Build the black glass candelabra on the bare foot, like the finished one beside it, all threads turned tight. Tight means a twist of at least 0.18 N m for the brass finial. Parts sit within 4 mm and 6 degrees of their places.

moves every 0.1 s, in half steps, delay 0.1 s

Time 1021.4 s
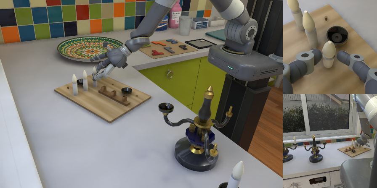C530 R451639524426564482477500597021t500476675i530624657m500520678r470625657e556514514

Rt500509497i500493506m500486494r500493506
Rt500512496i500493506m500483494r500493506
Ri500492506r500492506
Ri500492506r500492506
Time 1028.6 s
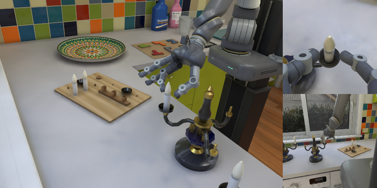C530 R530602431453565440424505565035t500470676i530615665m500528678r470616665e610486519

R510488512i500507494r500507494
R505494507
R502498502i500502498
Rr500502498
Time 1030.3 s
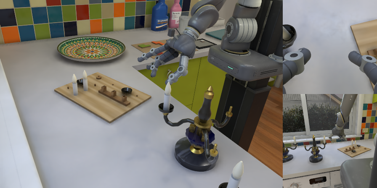C530 R523605460447576463447503585065t500455676i530624657m500543678r470622659e617483527

R464518590508530487500
R466518590508530487500
R468520592508530487500
R468520590506530487500
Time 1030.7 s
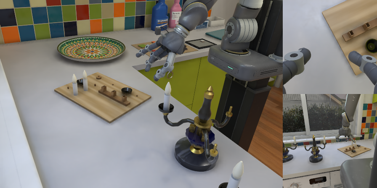C530 R516609480448583479466502594066t500455676i530624657m500543678r470622659e618484522

R464522590506530487500
R467528574506524489500
R472534552503518490500
R471536542503514492500e458520457
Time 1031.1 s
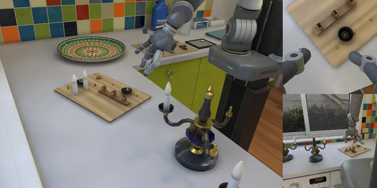C530 R509615499454588493487501599066t500455676i530624657m500543678r470622659e612486517

R469546534503512494500e451526450
R466556523500508498500e440530455
R467558517500506498500e436528468
R472552512e439524487
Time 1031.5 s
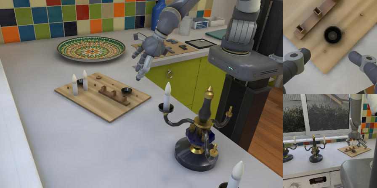C530 R502625506457590498496500600066t500455676i530624657m500543678r470622659e600492507

R479542505e449518500
R488530500
R492518499
hold
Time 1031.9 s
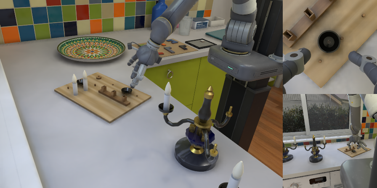C530 R497635508458591499497500600066t500455676i530624657m500543678r470622659e589496505

hold
hold
hold
R494512501
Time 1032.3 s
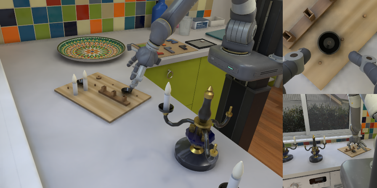C530 R497636508458591499497500600066t500455676i530624657m500543678r470622659e588496506

R488524500
R484532500
R482534499
R482534499
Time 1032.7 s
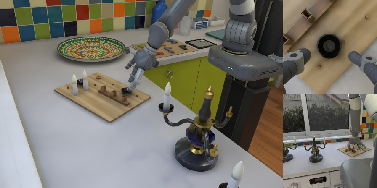C530 R495641508458591499497500600066t500455676i530624657m500543678r470622659e583498507

R484530500
R490522500
R494512501t500504500m500496500r500503498
R496508499t500512500m500488500
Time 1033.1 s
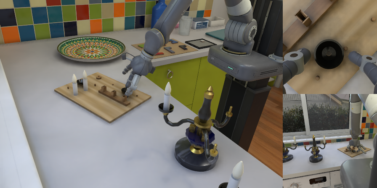C530 R491647508458591499497500600066t500455676i530624657m500543678r470622659e574502509

R498504500t500503500i500499501m500495499r500501499
Rt500502500i500501500m500498500r500501499
Rt500505500m500496500
Rt500505500
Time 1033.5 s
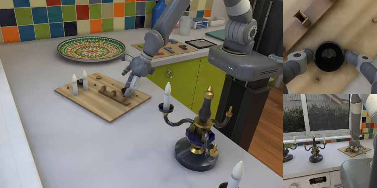C530 R491648508458591499497500600054t500460676i530624657m500536678r470624657e573502510

Rt500505500
Rt500502499i500499501m500497499
Rt500505499i500497503m500491498r500496503
Rt500509498i500493506m500484496r500493506
Rt500510498i500491507m500483496r500493506
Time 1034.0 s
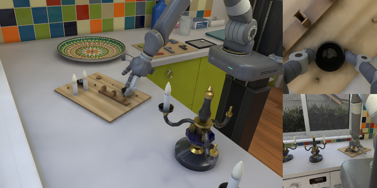C530 R491648508458591499497500600048t500463676i530625657m500534678r470624658e573502510

R500498500t500511497i500492507m500482495r500492506
R500484498i500492506r500492506
R500466498i500492506r500492506
R500440500i500492505r500492505e552480476
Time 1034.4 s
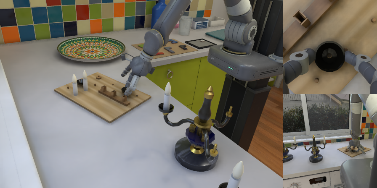C530 R491647508458591499497500600046t500464676i530615665m500533678r470614665e574502509

R500420500i500492505r500492505
R500406502i500493504r500492505e573472489
R500400500i500493504r500492505
R500398498
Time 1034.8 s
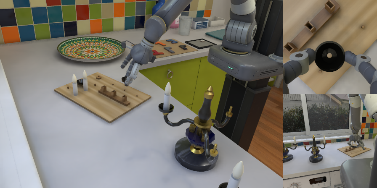C530 R491630507458591498497500600046t500464675i530606671m500533678r470605671e588496506

R503398492500498500500t500511498i500495503r500496502
R507400481500496500500
R515406468502492500500
R524418449502488500500r500499500
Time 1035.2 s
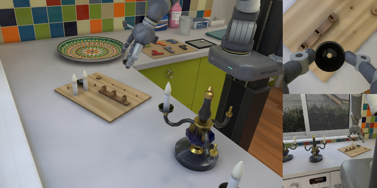C530 R492608506458591497496501600046t500464676i530600675m500533678r470599675e603490509

R533434432500484498500
R538454421500482498500r500498501
R541468413502480500500r500497501
R544478408502478500500
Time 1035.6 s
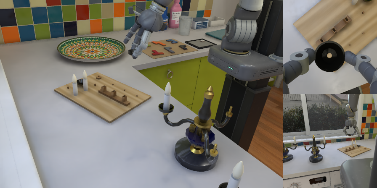C530 R499593492458591493485500599046t500464676i530599675m500533678r470598675e614486515

R546482408500478498500
R544482410500478498500
R544482410500478500500
R546484410500478500500
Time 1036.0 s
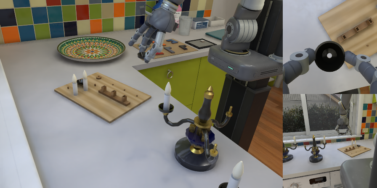C530 R509589472460591488469499595046t500464676i530599675m500533678r470595676e619486516

R546482410498480498500
R544482412498480498500
R544482410500478500500
R546484408500478500500
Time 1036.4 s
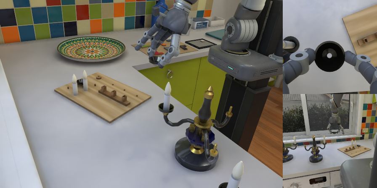C530 R519585452463591482454499589046t500464676i530599675m500533678r470595676e622486514

R546484410500478498500
R544482412500478498500
R544482412498478500500
R546482410498478500500
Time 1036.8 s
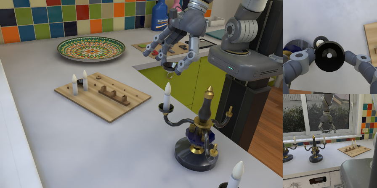C530 R529581431467591477440499580046t500464676i530599675m500533678r470595676e624488508

R546482412500480500500
R544484412500480500500
R544484410498478500500
R544486410498478500500
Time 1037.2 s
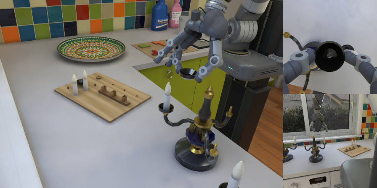C530 R539577411471591472428498569046t500464676i530599675m500533678r470595676e625492501

R544492410500478500500e505526452
R543510414500480500500e504530448
R541530419500482500500e499530451
R532554436498484500500e496530457
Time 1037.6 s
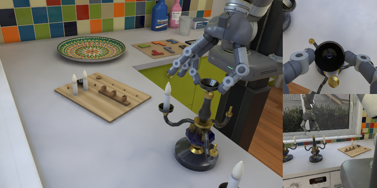C530 R549577391476592468418498557046t500464676i530599675m500533678r470595676e626497490

R524574451498488500500
R517584468498492500500
R509586481498494500500
R503576492
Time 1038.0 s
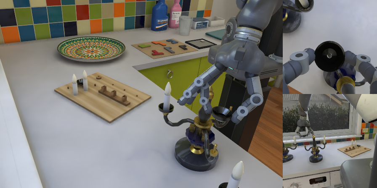C530 R555591379479592466413498549046t500464676i530599675m500533678r470595676e625504481

R500560500
R499544504
R499528504
R500512502
